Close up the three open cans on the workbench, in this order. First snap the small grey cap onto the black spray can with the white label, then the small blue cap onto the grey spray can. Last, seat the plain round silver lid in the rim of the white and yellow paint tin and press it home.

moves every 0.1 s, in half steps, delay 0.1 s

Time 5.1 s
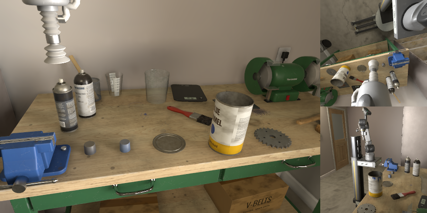C527 R473515306500600500402500479040e400474258

hold
R500502500
Re498490499
Re498478499
Re500470497
Re500470497
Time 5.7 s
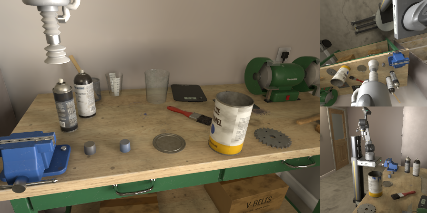C527 R473515306500600500402500479040e399470258

R500500500e498472499
Re500478500
R500498500
hold
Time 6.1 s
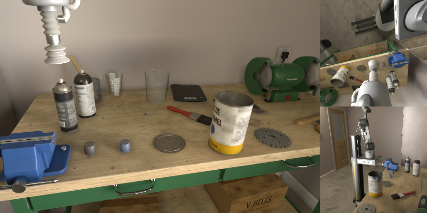C527 R473515306500600500402500479040e399466258

R500500500
R500500500
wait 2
B500497500
B500489500
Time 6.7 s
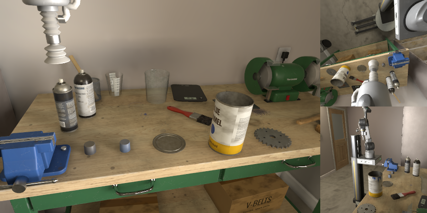C527 R473515305500600500402500479040e400466258

B500476501
B501463501
B501452501
B501444501
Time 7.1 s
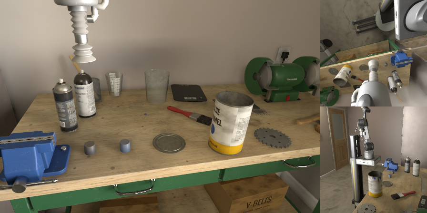C527 R484515308500600500402500479040e414466261

B501440501
B500440502
B501442502
B501447501
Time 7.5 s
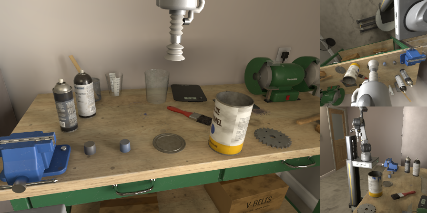C527 R510515314500600500402500479040e440466267

B500456501
B500467501
B500479500
hold
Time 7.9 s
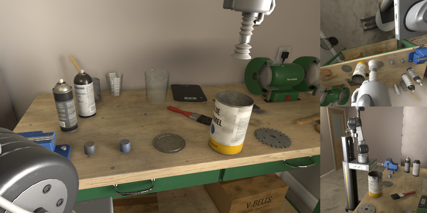C527 R528515319500600500402500478040e456466271

hold
hold
hold
hold
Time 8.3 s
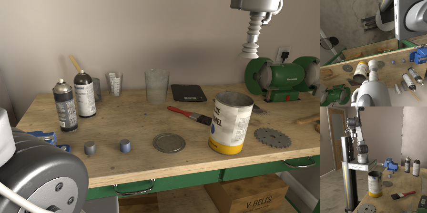C527 R528515319500600500402500478040e456466271

hold
hold
hold
R491506509
